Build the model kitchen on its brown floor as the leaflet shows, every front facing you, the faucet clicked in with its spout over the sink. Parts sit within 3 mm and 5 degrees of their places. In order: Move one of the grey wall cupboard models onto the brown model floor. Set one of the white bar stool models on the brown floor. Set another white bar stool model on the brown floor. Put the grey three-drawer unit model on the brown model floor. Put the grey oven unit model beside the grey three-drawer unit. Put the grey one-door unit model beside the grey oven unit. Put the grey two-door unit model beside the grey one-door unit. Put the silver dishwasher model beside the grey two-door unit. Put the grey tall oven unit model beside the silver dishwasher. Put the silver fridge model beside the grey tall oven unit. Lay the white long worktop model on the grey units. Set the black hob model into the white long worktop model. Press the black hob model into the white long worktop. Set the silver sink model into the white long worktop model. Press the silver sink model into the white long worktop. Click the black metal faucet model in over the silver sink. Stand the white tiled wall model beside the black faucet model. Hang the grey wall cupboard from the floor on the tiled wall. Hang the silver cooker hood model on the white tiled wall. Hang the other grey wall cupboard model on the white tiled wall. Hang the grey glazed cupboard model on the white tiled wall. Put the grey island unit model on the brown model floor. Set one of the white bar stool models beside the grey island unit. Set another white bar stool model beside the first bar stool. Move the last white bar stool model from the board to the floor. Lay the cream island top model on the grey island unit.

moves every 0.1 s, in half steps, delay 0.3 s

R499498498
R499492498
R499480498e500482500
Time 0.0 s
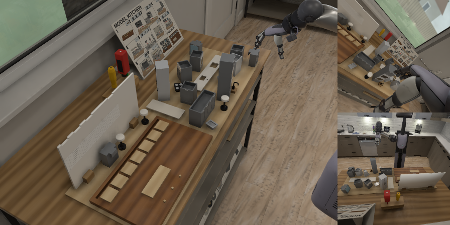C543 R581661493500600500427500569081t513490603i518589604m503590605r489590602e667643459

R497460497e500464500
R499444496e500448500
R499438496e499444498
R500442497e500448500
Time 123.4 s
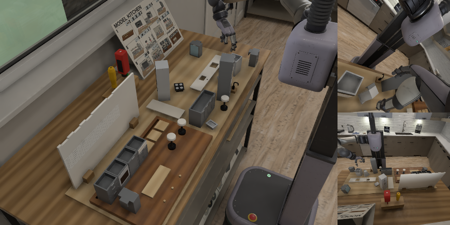C543 R559700566499600500551500414068t512499604i520580605m505580605r492534555e616654600

R517524514
R508510506502492499500
hold
hold
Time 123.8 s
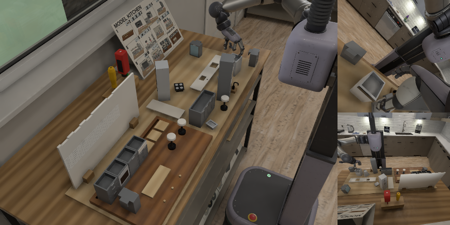C543 R567713573500600499577500436068t512499604i520580605m506580605r492534555e618658600

hold
hold
R499498496
hold
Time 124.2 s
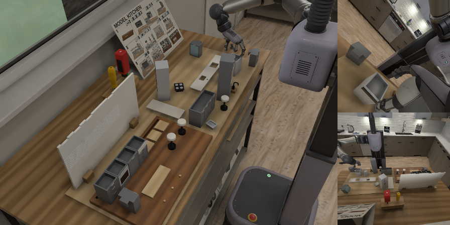C543 R568714575500600500579500439068t512499604i520580605m505580605r492534555e618658600

R498500494
R499500496
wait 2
R505506506500498500500
R510516512
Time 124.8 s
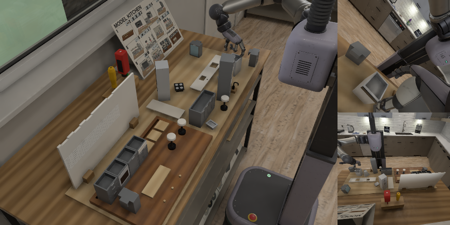C543 R567714574500600500579500439068t512499604i520580605m506580605r492534555e617658600

R513526515
R512532511
R507536505
R503538500
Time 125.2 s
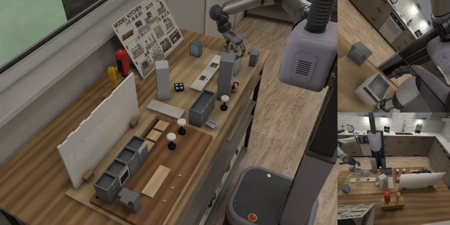C543 R568716576500600500580500439068t512499604i520580605m506580605r492534555e618658600

R499536498
R500532497
R500522497
hold
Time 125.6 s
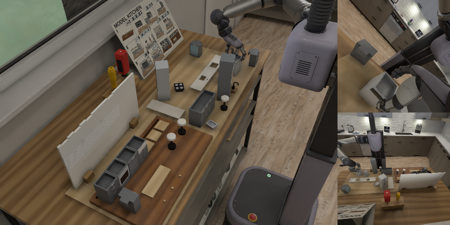C543 R570723577500600500580500439068t512499604i520580605m506580605r492534555e619660600

hold
Rt500506500i500495500m500496500
Rt500507500i500494500m500495500
R499500498i500494500m500495500
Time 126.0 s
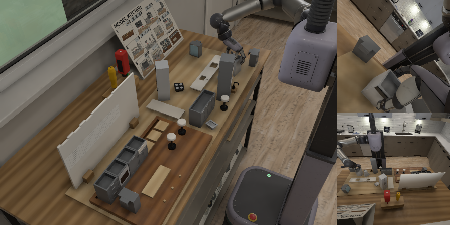C543 R570726577500600500580500440068t512499604i520580605m506580605r492534555e618661600

Rt500506500i500494500m500495500
Rt500506500i500494500m500495500
Rt500506500i500494500m500495500
Rt500500501i499500500m500495500
Rt500504500i499498500m500499500
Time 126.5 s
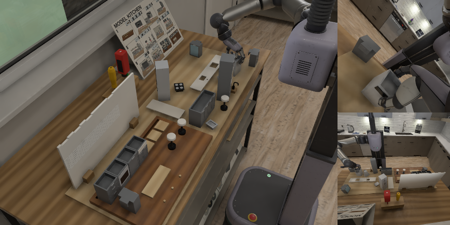C543 R569726577500600500580500439055t513506604i520573605m505574605r492534555e618661600

Rt501510500i499496500m500497500r500500499
Rt501517498i500493500m500495499r500500497
Ri500492500m500493499
Ri500491500
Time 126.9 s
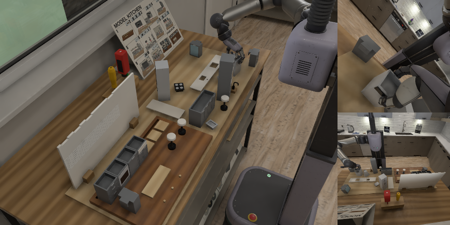C543 R569726577500600500580500439051t512507605i520571605m505571605r492534555e618661600

Rr500500498
Rm499492499r500500498
Rr500500498
hold
Rr500500498
hold
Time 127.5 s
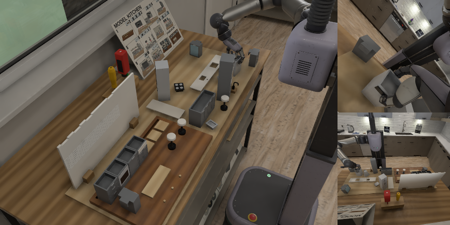C543 R569726577500600500580500439049t513509604i520571606m505571605r492534550e618661600

hold
R500478497r500501499
R500454497e513490502
R496418495501504502500e514480504
R489394491501512502500r500501499
R475390480500530500500
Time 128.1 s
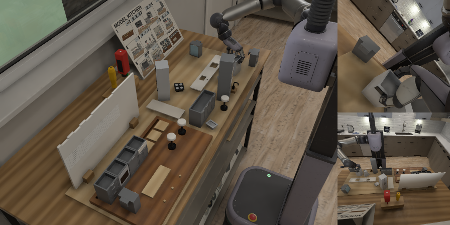C543 R569725577500600500580500439049t513509604i520571606m505571605r492534548e618661600

R458406470500548500500
R445438460499562498500
R437464457500568500500
R436482455498572501500
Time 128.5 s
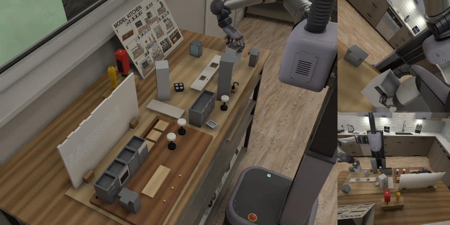C543 R567708575500600500573500431049t513509604i520571606m505571605r492535547e620657600

R438488455498572501500e487502498
R438488455498572501500e494504500
R438488455500572500500
R438488455501572502500
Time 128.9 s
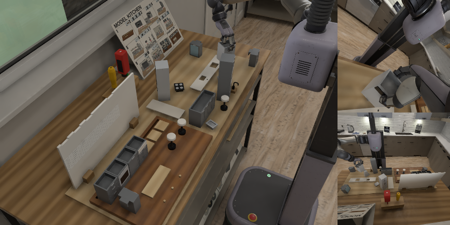C543 R556702568500600500539500408049t513509604i520571606m505571605r492535547e617654600

R437490454501572502500
R437490454500572503500
R437490454498572501500
R436490455498572501500
